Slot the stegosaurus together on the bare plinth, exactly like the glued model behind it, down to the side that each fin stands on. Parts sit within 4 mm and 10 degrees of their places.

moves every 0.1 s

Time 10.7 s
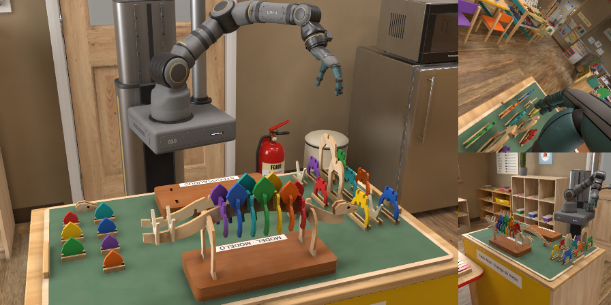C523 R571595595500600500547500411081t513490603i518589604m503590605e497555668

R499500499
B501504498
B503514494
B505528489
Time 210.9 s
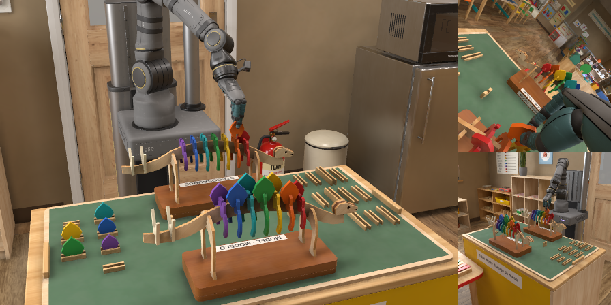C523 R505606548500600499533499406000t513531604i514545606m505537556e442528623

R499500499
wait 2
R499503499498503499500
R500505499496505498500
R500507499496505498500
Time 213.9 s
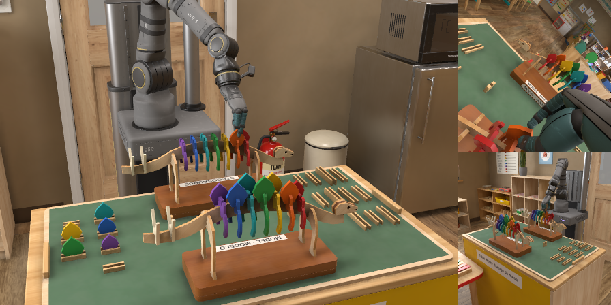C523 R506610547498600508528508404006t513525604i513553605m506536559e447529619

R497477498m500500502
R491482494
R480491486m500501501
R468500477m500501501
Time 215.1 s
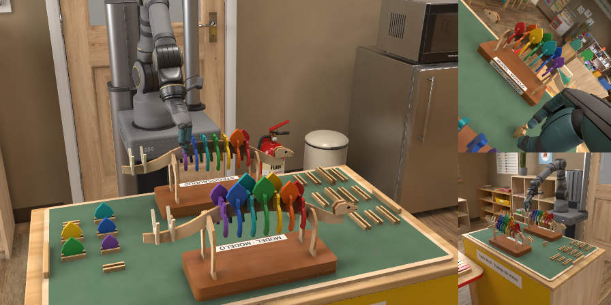C523 R471614524499600506530506405007t513525604i513553605m506536562e445529613

R440523466497499500500
R440524467497499500500
R440524468
R440525470498499499500
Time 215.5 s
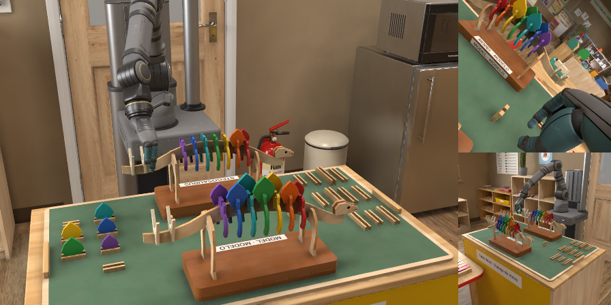C523 R452621513499600503531503405007t513525604i513553605m506536562e443532602

R440525471498499499500
R440526472
R439527473497499500500
R439528475
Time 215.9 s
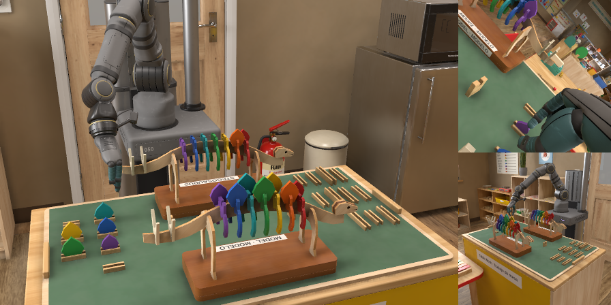C523 R433629504500600502532502405007t513525604i513553605m506536562e436538590

R440529477
R443530481
R451530485499500500500
R463528490e480525481
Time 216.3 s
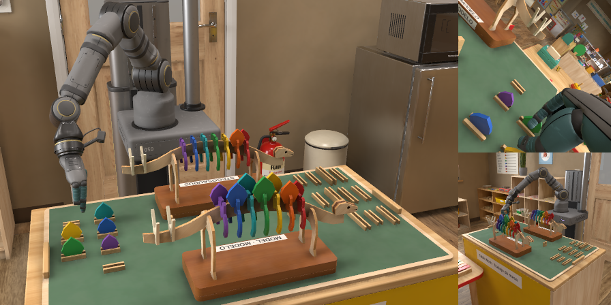C523 R415639497500600501532500405007t513525604i513553605m506536562e427548581

R477522495
hold
hold
hold
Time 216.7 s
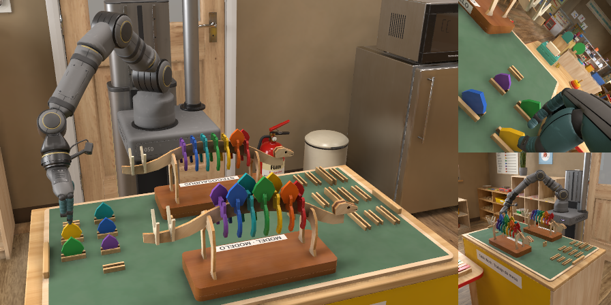C523 R409644495500600500532500405007t513525604i513553605m506536562e424552577

hold
R500500500
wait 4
R501500500
hold
hold
R500508500
R500517500t500503500i500498500
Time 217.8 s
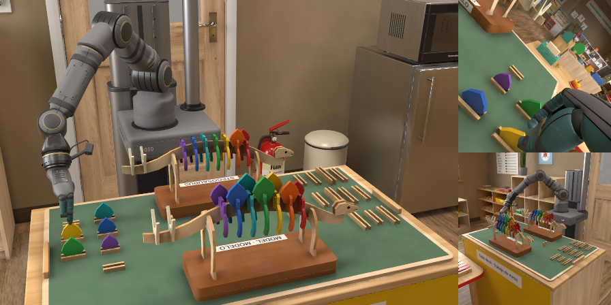C523 R409645496500600500532500405007t513525604i513553605m506536562e424552577

R500522500t500505500i500496500
R500522500
R500514500t500505500i500496500
R500508500t500504500i500496500
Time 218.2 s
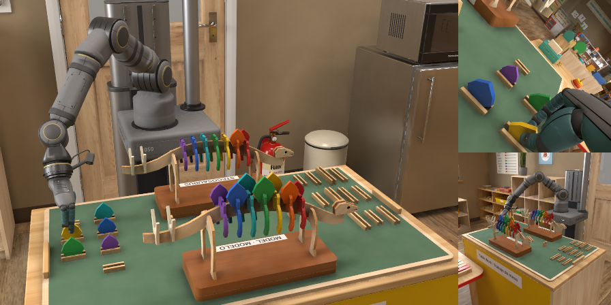C523 R409652496500600500532500405000t513530604i513549605m506536562e421555575

Rt500504500i501496500
Rt500501500i500499500
Rt501505498i501496498m500500499
Ri501495498m500500497
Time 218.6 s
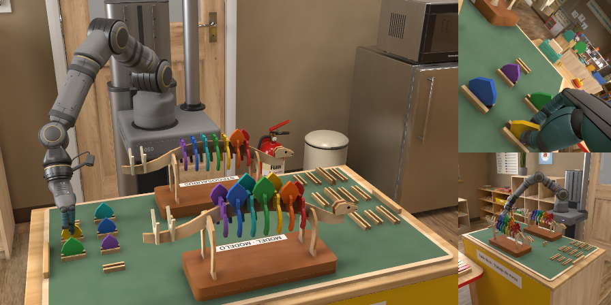C523 R409652496500600500532500405000t513532605i514547605m506536562e421556575

R500497500t500507498i501494498
R500490500t500506498m500500497
R504482501m500500497
R510475502
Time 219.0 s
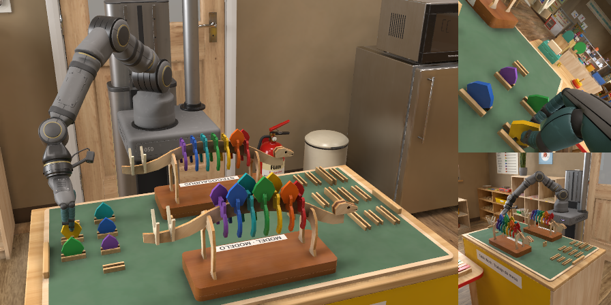C523 R410649496500600500532500405000t513533604i514547605m506536558e422554576

R521468505
R532460509m500501498
R543455513
R549453516
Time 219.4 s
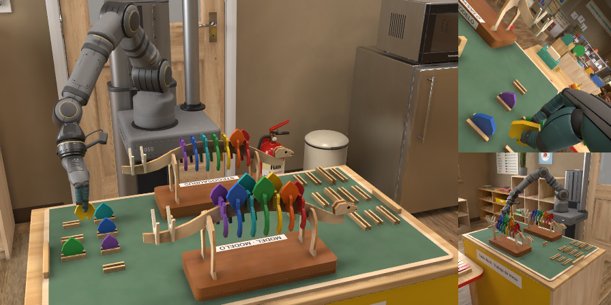C523 R420637499500600500532500405000t513533604i514547605m506537556e428546582

R553453518
R554454519
R555456521
R555458522
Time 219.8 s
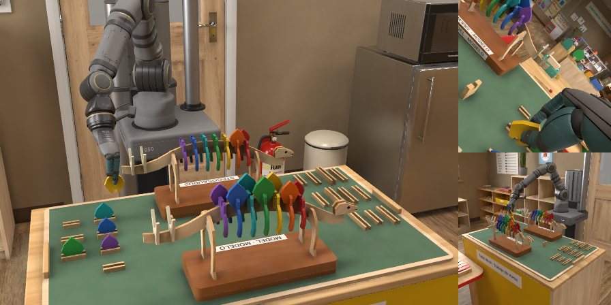C523 R437622505500600500532500405000t513533604i514547605m506537556e437536593

R555459524
R556461526
R556462528500500499500
R557464530
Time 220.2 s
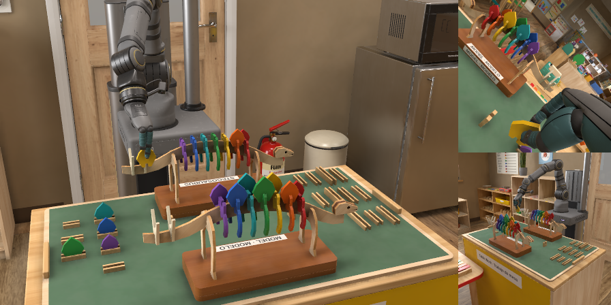C523 R455610514500600499532499405000t513533604i514547605m506537556e442531607

R557467532
R557470534
R556473537
R556477540
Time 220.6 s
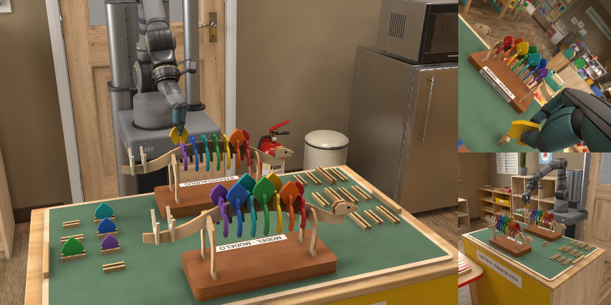C523 R473600525501600499532499405000t513533604i514547605m506537556e441528619

R554482544
R553489547
R548498549
R543509551
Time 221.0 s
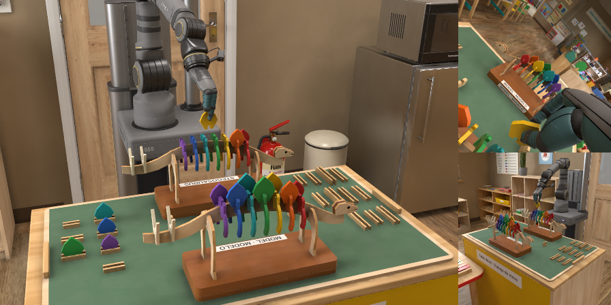C523 R489597540500600499532499405000t513533604i514547605m506537556e439528628

R533517546
R521522535
R511520522
Rt502505499
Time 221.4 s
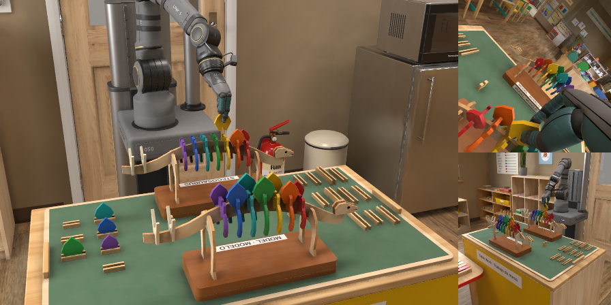C523 R496603552500600499532499405000t513533604i514547605m506537556e439528632

hold
hold
hold
hold
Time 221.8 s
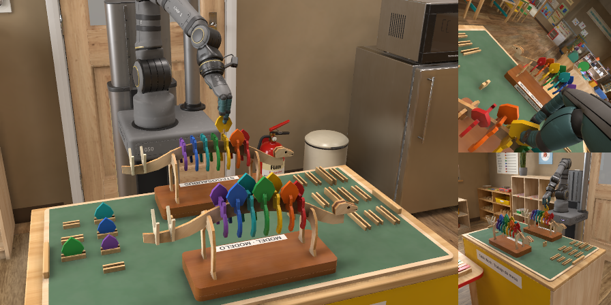C523 R497604552501600500532499405000t514532605i514547605m506537556e439528633

hold
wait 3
R499503499499500501500
R499506499
R499507500
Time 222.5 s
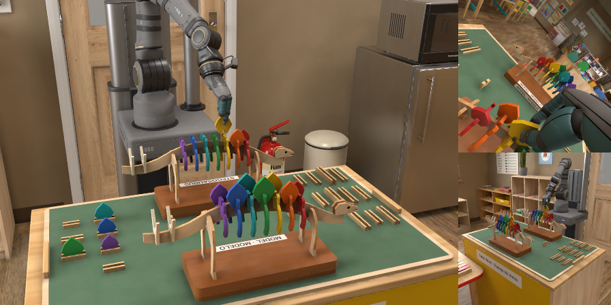C523 R496605552500600499532499405000t514532605i514547605m506537556e439528632

R500507500
R500507500
R500507499
R499507499
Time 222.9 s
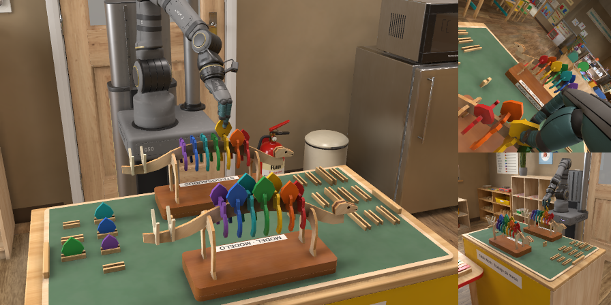C523 R496608552500600499532499405000t514532605i514547605m506537556e440528632

R499507499498500499500t500506498
R498507501492500498500
R498507504487500496500
R498506505488500496500
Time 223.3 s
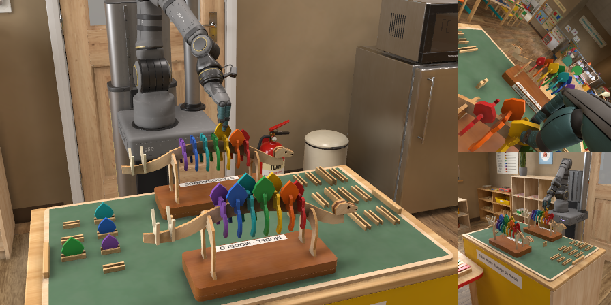C523 R496610552502599490532490406000t513533605i514547605m506537556e440528634

R499504504
hold
hold
hold
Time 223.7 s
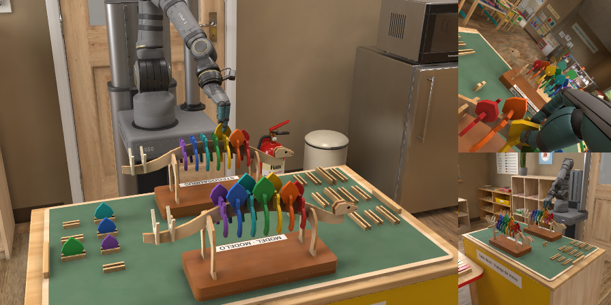C523 R496611553504599486531485406000t513533605i514547605m506537556e441529637

hold
Rt500503499i500497499
R499500499500500499500t501500500i500499500
Rt500499500i500501500
R499499499500500500500t500498500i500502500
